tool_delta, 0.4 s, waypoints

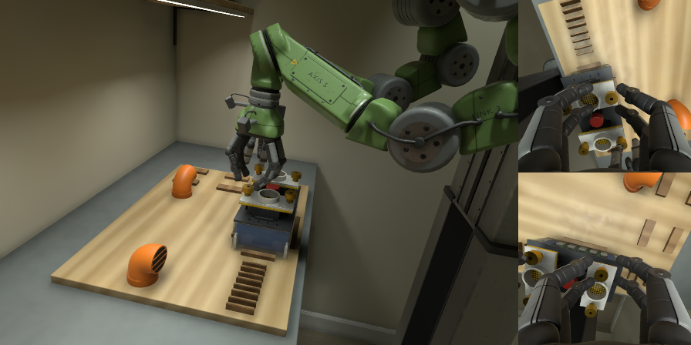R 17 295 810, -8 100 -1, -8 0 100, 32, tips 18 -24 147, 18 24 147, -18 25 147, -18 -24 146. L 16 288 665, -4 100 -4, -90 -2 43, 32, tips 19 24 146, 18 -24 146, -18 -25 146, -18 25 146. Base. Camera 473, 4 39 92, 100 -10 0

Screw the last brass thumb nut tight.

R501489517501501493501t500500500i500500500m500500500r500500500 L495462499506499416499t500500500i500501500m500500500r500500500 B500500500
